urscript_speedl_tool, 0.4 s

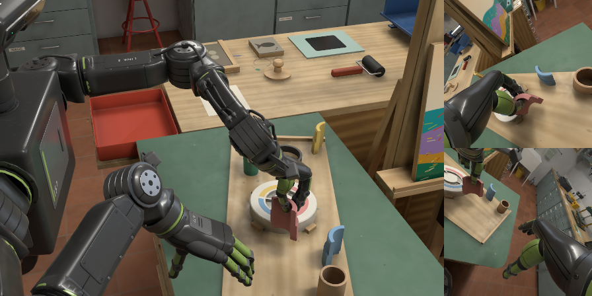R -24 673 589, 0 100 0, 100 0 7, 96, tips 15 -12 123, 21 106 124, 4 106 125, -13 107 122, -28 104 102. L 143 754 838, -1 100 -6, -84 -5 -55, 5, tips 15 -36 124, 23 -56 125, 6 -55 125, -10 -42 56, -22 -42 51. Base. Camera 884, 0 58 81, 100 0 0

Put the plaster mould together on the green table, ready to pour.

speedl(in_tool([0.000, 0.000, 0.000, 0.00, 0.00, 0.00]), a=5) # right
rq_move(0) # right
set_thumb([0.000, 0.000, 0.000]) # right
set_index([0.000, 0.000, 0.000]) # right
set_middle([0.000, 0.000, 0.000]) # right
set_ring([0.000, 0.000, 0.000]) # right
set_little([0.000, 0.000, 0.000]) # right
speedl(in_tool([-0.089, -0.121, -0.019, -0.18, 0.06, 1.10]), a=5) # left
rq_move(255) # left
set_thumb([0.000, 0.000, 0.000]) # left
set_index([0.000, 0.000, 0.000]) # left
set_middle([0.000, 0.000, 0.000]) # left
set_ring([0.000, 0.000, 0.000]) # left
set_little([0.000, 0.000, 0.000]) # left
set_base([0.000, 0.000, 0.000])
